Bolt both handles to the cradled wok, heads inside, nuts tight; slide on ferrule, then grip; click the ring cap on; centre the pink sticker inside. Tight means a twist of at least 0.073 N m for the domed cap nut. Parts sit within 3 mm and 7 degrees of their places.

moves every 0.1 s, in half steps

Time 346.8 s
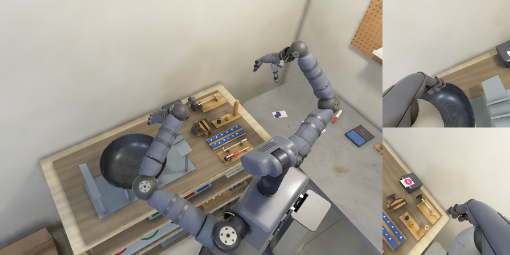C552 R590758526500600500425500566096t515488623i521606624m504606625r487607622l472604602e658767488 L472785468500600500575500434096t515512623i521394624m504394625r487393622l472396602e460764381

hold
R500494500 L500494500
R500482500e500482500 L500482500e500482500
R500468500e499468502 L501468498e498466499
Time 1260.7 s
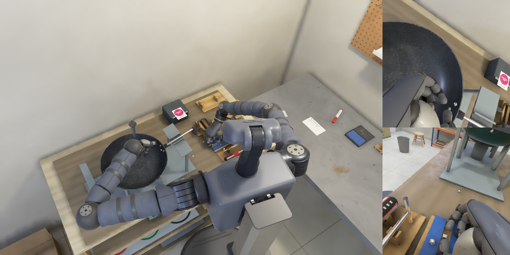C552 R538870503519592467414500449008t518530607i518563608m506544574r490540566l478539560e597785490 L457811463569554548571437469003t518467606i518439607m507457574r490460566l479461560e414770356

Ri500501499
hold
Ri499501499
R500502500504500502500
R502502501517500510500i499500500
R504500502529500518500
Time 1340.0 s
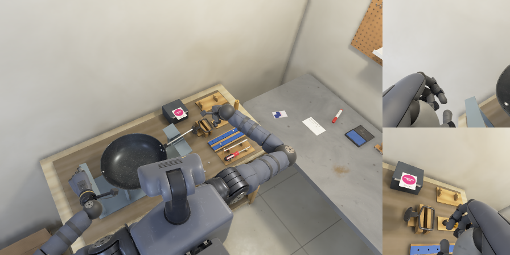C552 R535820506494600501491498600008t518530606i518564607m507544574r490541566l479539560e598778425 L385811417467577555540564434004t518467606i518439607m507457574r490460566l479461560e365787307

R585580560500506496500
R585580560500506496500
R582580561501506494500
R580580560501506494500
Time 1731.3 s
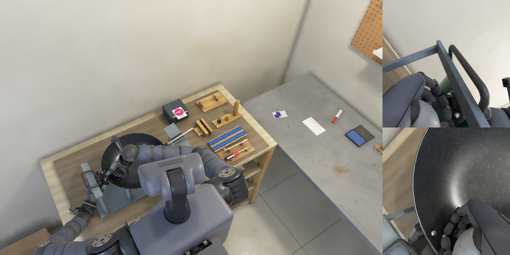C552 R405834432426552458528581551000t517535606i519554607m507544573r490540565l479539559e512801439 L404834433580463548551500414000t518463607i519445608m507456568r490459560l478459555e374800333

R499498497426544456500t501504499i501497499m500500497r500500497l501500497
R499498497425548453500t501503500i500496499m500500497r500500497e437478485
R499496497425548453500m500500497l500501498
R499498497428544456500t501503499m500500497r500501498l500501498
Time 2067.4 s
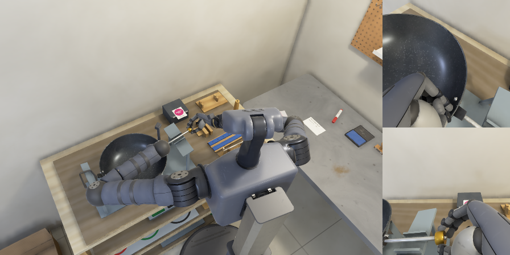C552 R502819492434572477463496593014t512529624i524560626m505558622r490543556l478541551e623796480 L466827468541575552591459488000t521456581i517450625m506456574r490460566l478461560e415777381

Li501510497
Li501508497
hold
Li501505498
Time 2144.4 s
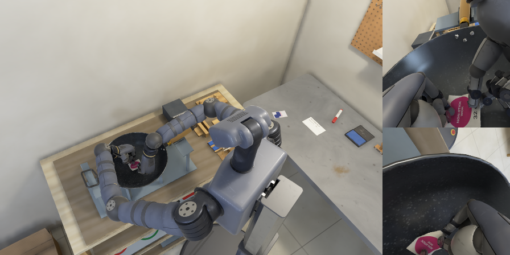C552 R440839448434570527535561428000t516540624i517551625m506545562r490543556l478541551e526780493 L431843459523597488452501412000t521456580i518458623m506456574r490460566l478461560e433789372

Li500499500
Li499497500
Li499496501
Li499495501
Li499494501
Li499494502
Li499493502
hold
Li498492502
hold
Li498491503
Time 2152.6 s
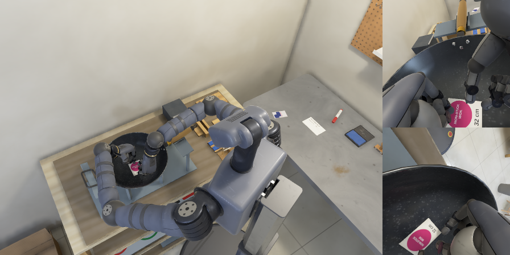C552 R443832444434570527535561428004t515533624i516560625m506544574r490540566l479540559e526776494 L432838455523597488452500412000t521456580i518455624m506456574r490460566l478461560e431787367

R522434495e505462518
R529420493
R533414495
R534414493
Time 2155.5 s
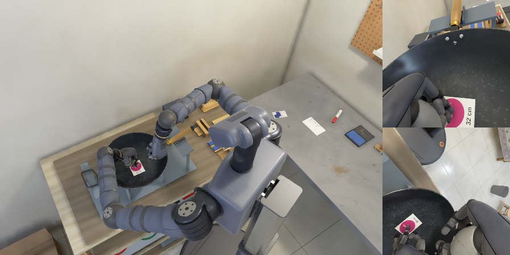C552 R457795441434570527535561428004t515533624i516560625m506544574r490540566l479540559e529758501 L435843454523597488452500412000t521456580i518455624m506456574r490460566l478461560e431789365

hold
hold
L500502500
hold
L499502502
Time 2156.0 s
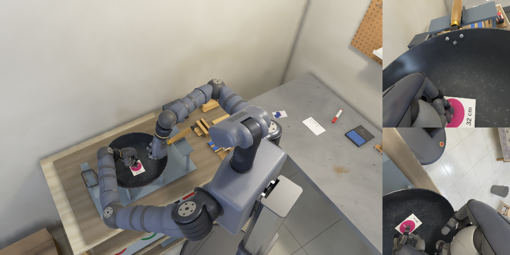C552 R457795441434570527535561428004t515533624i516560625m506544574r490540566l479540559e529758501 L435843454523597488452500412000t521456580i518455623m506456574r490460566l478461560e431790365

hold
L497502503i499495502
Li499494502
Li499496501
Li499495501
hold
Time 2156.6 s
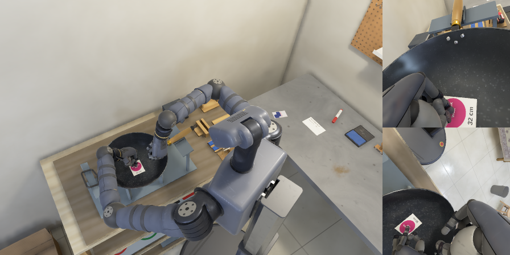C552 R457795441434570527535561428004t515533624i516560625m506544574r490540566l479540559e529758501 L434843454523597488452500412000t521456580i518455624m506456574r490460566l478461560e431789366

hold
L502498501
L502494501
L501494498505500502500
L502496495510500507500i500498501
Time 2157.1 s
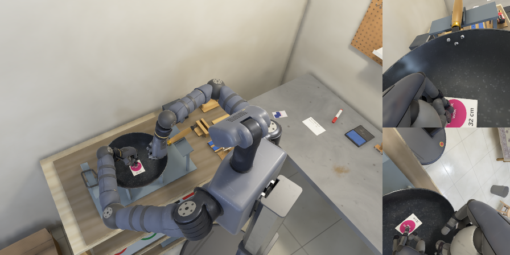C552 R457795442434570527535560428004t515533624i516560625m506544574r490540566l479540559e529758501 L434842454521597490452502412000t521456580i517453624m506456574r490460566l478461560e431789365

L504498491515498511500
L507496490520498514500
L507496490522498514500
L507496490521498512500
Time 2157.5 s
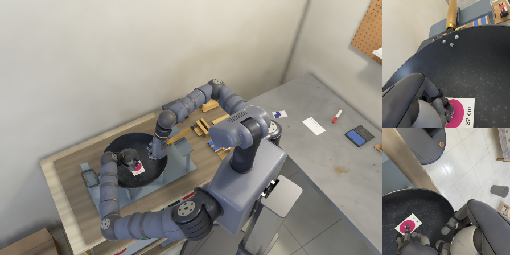C552 R457795441434570527535561428004t515533624i516560625m506544574r490540566l479540559e529758501 L435842453511599505453509412000t521456580i517452625m506456574r490460566l478461560e430791355

L506498492517498510500
L504500495512500508500i500501500
L503502499507500503500
L501508498
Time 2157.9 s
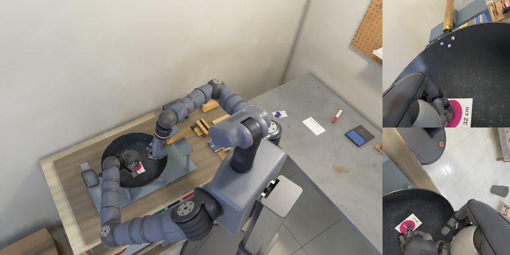C552 R457795441434570527535561428004t515533624i516560625m506544574r490540566l479540559e529758501 L436842452507599512452514413000t521456580i518453624m506456574r490460566l478461560e431793349

hold
L500504500
L500504500
L500504500
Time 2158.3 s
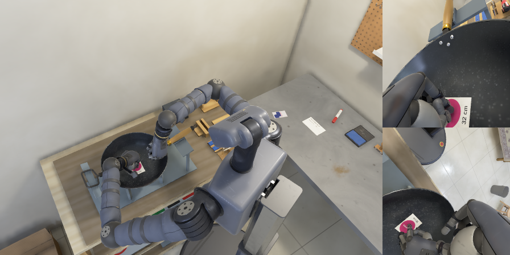C552 R457795441434570527535561428004t515533624i516560625m506544574r490540566l479540559e529758501 L436843452507599513452514413000t521456580i518453624m506456574r490460566l478461560e431794349

L499502502
Li499498501
L497502503
L497504503i499497501
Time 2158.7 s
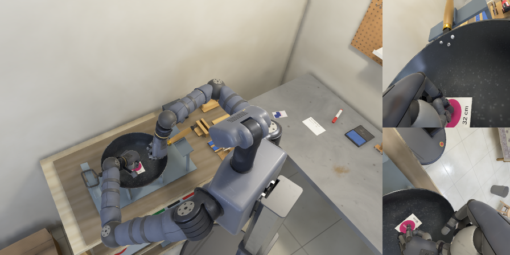C552 R457795441434570527535561428004t515533624i516560625m506544574r490540566l479540559e529758501 L436843452507599513453514413000t521456580i517453624m506456574r490460566l478461560e431794349

hold
L499504502
hold
Li499497501
L499502502i499496501
L499498502
L500494500
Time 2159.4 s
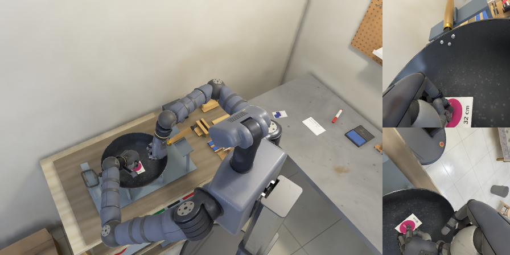C552 R457795441434570527535561428004t515533624i516560625m506544574r490540566l479540559e529758501 L435843453507599512453514413000t521456580i517453624m506456574r490460566l478461560e431794350

L501494498504498500500
L499496497509496495500i500498501
L500498496514494493500i500499500
L500500496519494491500
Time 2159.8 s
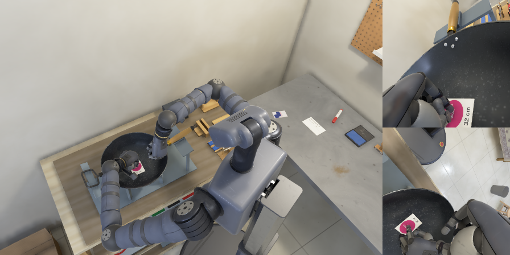C552 R457795441434570527535561428004t515533624i516560625m506544574r490540566l479540559e529758501 L435842452510597521456523413000t521456580i517452624m506456574r490460566l478461560e432795347

L502500496520494489500
L502500496520492489500i500502500
L502500496517494492500i500503499
L502502496511496494500i500502500
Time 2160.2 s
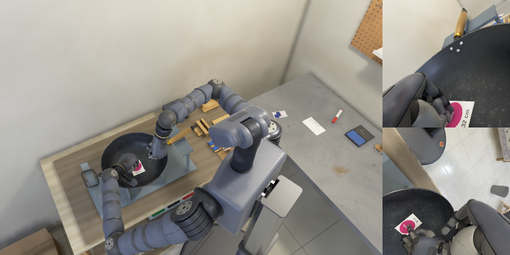C552 R457795441434570527535561428004t515533624i516560625m506544574r490540566l479540559e529758501 L436842452515593534462537415000t521456580i517454624m506456574r490460566l478461560e435800341

L501504498506498496500i500499501
L500506500
L499506502
hold
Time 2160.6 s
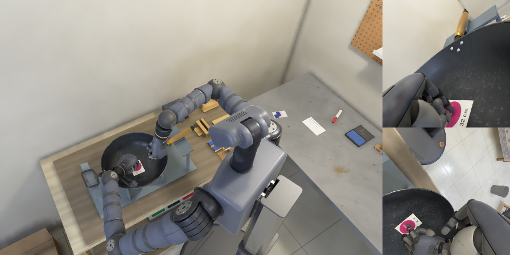C552 R457795441434570527535561428004t515533624i516560625m506544574r490540566l479540559e529758501 L436843452516592536463539416000t521456580i517452624m506456574r490460566l478461560e436801340

L502502501
L502502501
L500502500
L499500502e496494500
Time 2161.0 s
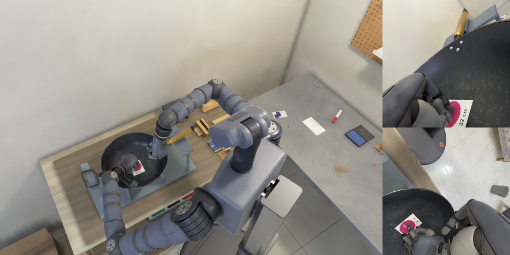C552 R457795441434570527535561428004t515533624i516560625m506544574r490540566l479540559e529758501 L436843452516592536463539416000t521456580i517452624m506456574r490460566l478461560e437801340

L498500504
hold
hold
L500500500
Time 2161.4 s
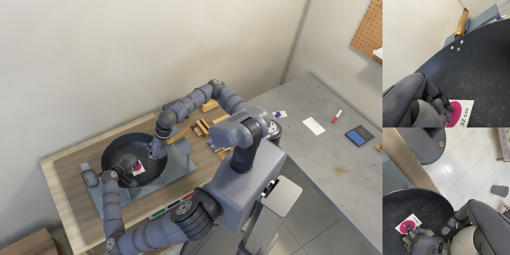C552 R457795441434570527535561428004t515533624i516560625m506544574r490540566l479540559e529758501 L435843453516592536463539416000t521456580i517452624m506456574r490460566l478461560e436801341

hold
hold
hold
hold
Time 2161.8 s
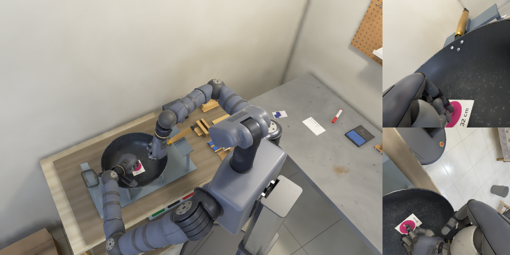C552 R457795441434570527535561428004t515533624i516560625m506544574r490540566l479540559e529758501 L435843453516592536463539416000t521456580i517452624m506456574r490460566l478461560e436801341

Li500501500
hold
Li500502499
Li499500500
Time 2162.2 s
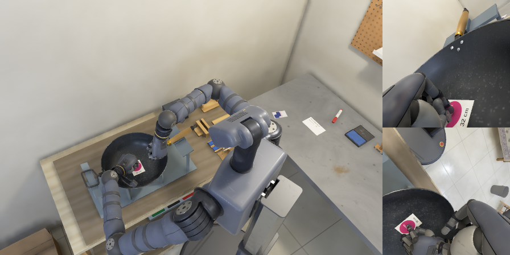C552 R457795441434570527535561428004t515533624i516560625m506544574r490540566l479540559e529758501 L435843453516592536463539416000t521456580i518454624m506456574r490460566l478461560e436801341

hold
L500502500i499499500
L499502502i499499500
Li499499500
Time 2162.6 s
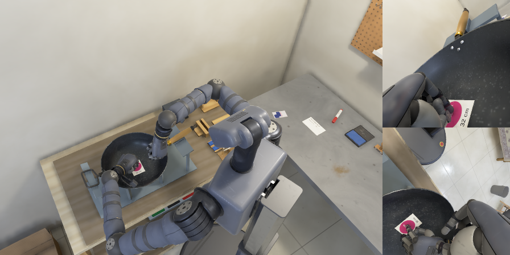C552 R457795441434570527535561428004t515533624i516560625m506544574r490540566l479540559e529758501 L435843453516592536463539416000t521456580i517453624m506456574r490460566l478461560e436801341

L498502504i500501500
Li499500500
Li500501500
Li499498500
hold
Li499497501
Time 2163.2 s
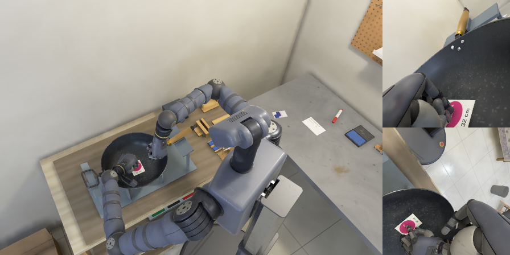C552 R457795441434570527535561428004t515533624i516560625m506544574r490540566l479540559e529758501 L435843453516592536463539416000t521456580i518454624m506456574r490460566l478461560e436801341

hold
L499502502
Li499497501
L499502502
L498502504
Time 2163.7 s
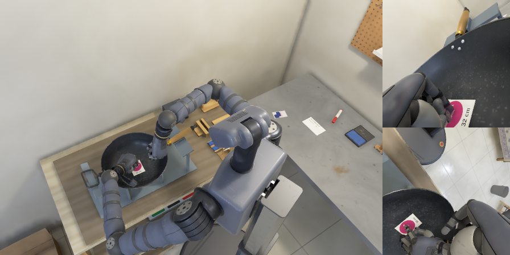C552 R457795441434570527535561428004t515533624i516560625m506544574r490540566l479540559e529758501 L435843453516592536463539416000t521456580i517451625m506456574r490460566l478461560e436801342

L498502504
L498502504i499499500
hold
Li499500500
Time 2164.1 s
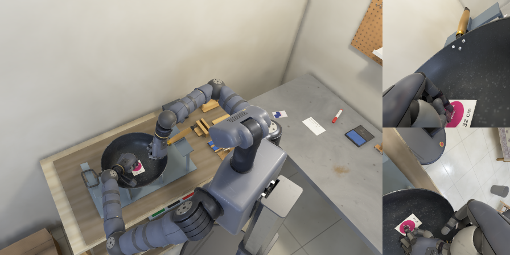C552 R457795441434570527535561428004t515533624i516560625m506544574r490540566l479540559e529758501 L435843454516592536463539416000t521456580i517451625m506456574r490460566l478461560e436801342

Li499498501
hold
Li500501500
L499496502
L500490500
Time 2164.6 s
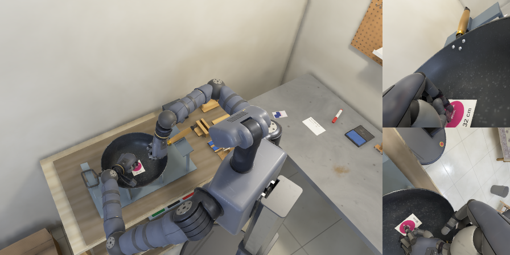C552 R457795441434570527535561428004t515533624i516560625m506544574r490540566l479540559e529758501 L435843454516592536463539416000t521456580i517451625m506456574r490460566l478461560e436801342

L501490498494502504500i500501499
L502494496489502506500i500501500
L502494495482504510500
L504496491477506512500i500501500
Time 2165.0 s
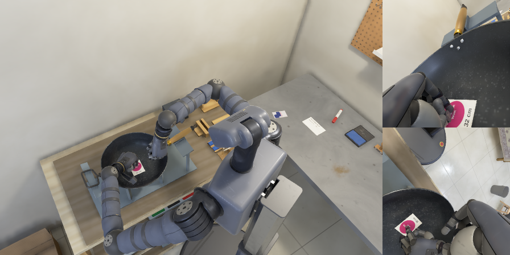C552 R457795441434570527535561428004t515533624i516560625m506544574r490540566l479540559e529758501 L435842453513595528460531414000t521456580i517452625m506456574r490460566l478461560e434797343

L503496493478506510500i500501500
L501498494484504506500i500499500
L502502496492502503500i500499500
L501506498
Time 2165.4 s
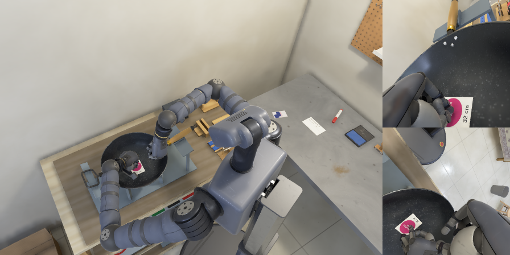C552 R457795441434570527535561428004t515533624i516560625m506544574r490540566l479540559e529758501 L435842451508598516456518412000t521456580i518454624m506456574r490460566l478461560e431794346

L501508498i500498501
L500506500i500498501
L500504500
L500506500
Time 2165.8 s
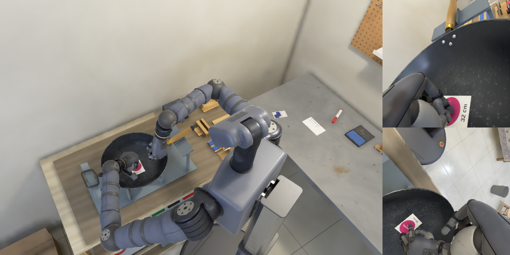C552 R457795441434570527535561428004t515533624i516560625m506544574r490540566l479540559e529758501 L435843451508598516456518412000t521456580i518453624m506456574r490460566l478461560e431794346

Li499498501
hold
hold
Li499497501
hold
L499506502499500502500i499496501
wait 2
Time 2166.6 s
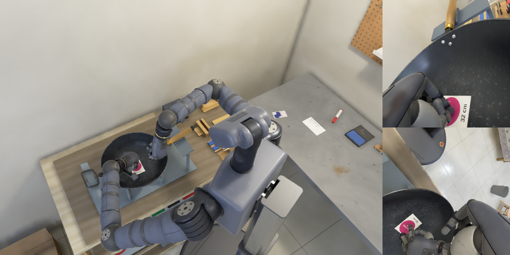C552 R457795441434570527535561428004t515533624i516560625m506544574r490540566l479540559e529758501 L435843451508598516456518412000t521456580i518454624m506456574r490460566l478461560e432794346

hold
L498508499
Li499495502
L498506499
L500502500i499494502
L500498500
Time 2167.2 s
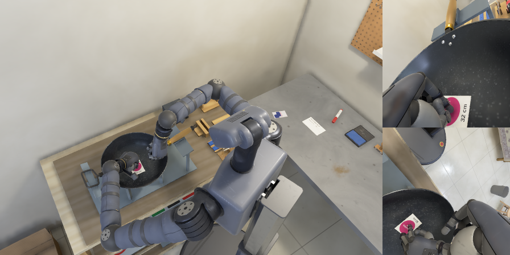C552 R457795441434570527535561428004t515533624i516560625m506544574r490540566l479540559e529758501 L435843451508598516456518412000t521456580i517451625m506456574r490460566l478461560e431794346

L502492496
L504488491i500499500
L510490483i500503499
L513496477
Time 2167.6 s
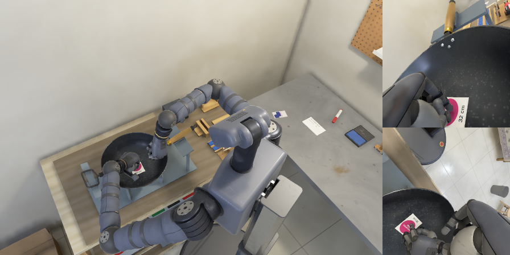C552 R457795441434570527535561428004t515533624i516560625m506544574r490540566l479540559e529758501 L437841448508598516456517412000t521456580i517450625m506456574r490460566l478461560e431793344

L512500479i500503499
L508504486
L505508494i500501500
L501508498
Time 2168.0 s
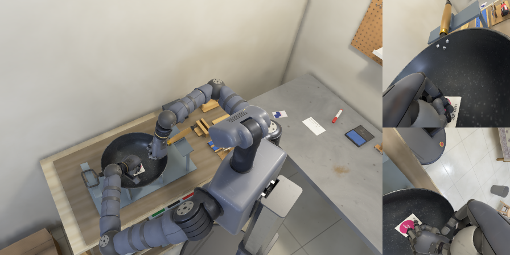C552 R457795441434570527535561428004t515533624i516560625m506544574r490540566l479540559e529758501 L438842446508598516456517412000t521456580i517452625m506456574r490460566l478461560e431794340

L500508500
L500506500
L500506500
L500508500
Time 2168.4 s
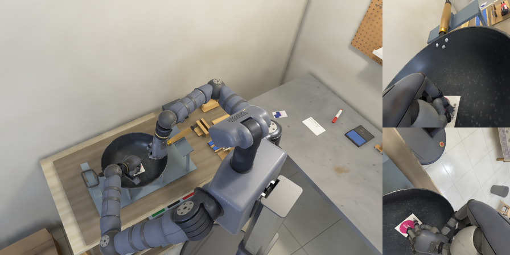C552 R457795441434570527535561428004t515533624i516560625m506544574r490540566l479540559e529758501 L438843446508598516456518412000t521456580i517453624m506456574r490460566l478461560e432794340

hold
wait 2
Li500499500
hold
hold
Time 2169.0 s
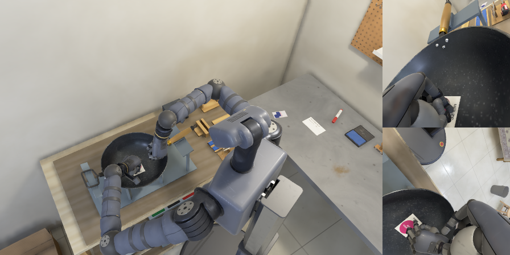C552 R457795441434570527535561428004t515533624i516560625m506544574r490540566l479540559e529758501 L438843446508598516456518412000t521456580i517452624m506456574r490460566l478461560e432794340

hold
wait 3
Li500501500
hold
hold
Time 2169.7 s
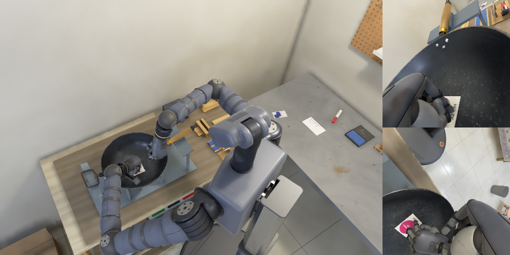C552 R457795441434570527535561428004t515533624i516560625m506544574r490540566l479540559e529758501 L438843446508598516456518412000t521456580i517453624m506456574r490460566l478461560e432794340

Li500499500
hold
hold
L499504497
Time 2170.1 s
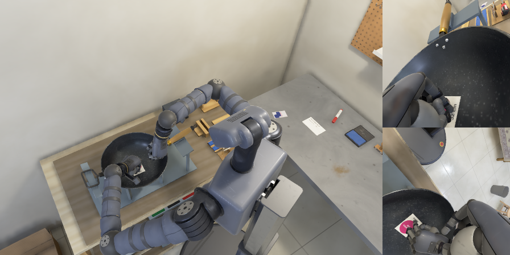C552 R457795441434570527535561428004t515533624i516560625m506544574r490540566l479540559e529758501 L438843446508598516456518412000t521456580i517452624m506456574r490460566l478461560e432794340

L499498497e496492500
L496492505e493490506
L492486512i500503499
L489488524
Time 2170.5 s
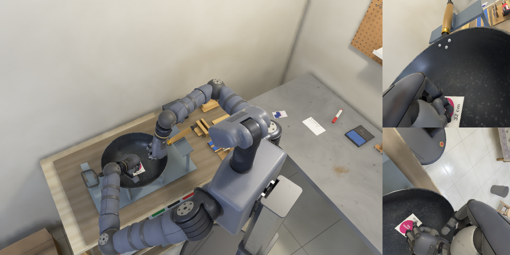C552 R457795441434570527535561428004t515533624i516560625m506544574r490540566l479540559e529758501 L437841447508598516456517412000t521456580i517453624m506456574r490460566l478461560e431793342

L483490534
L481496537
L483502534i500499500
L487504525
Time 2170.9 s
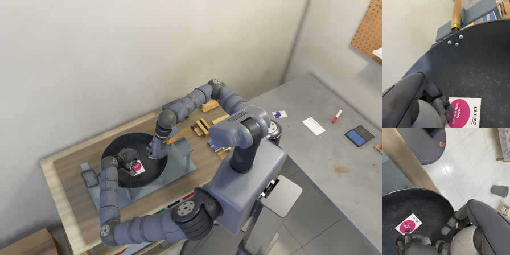C552 R457795441434570527535561428004t515533624i516560625m506544574r490540566l479540559e529758501 L433841455508598516456518412000t521456580i518454623m506456574r490460566l478461560e431793350

L491506516i500500501
L495508506
L499510502
L500510500
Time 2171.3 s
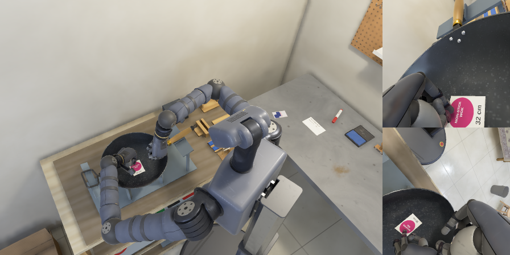C552 R457795441434570527535561428004t515533624i516560625m506544574r490540566l479540559e529758501 L432843456508598516456518412000t521456580i518454624m506456574r490460566l478461560e431794352

L500508500i500499500
L500506500
L500508500i500501500
Li499499501
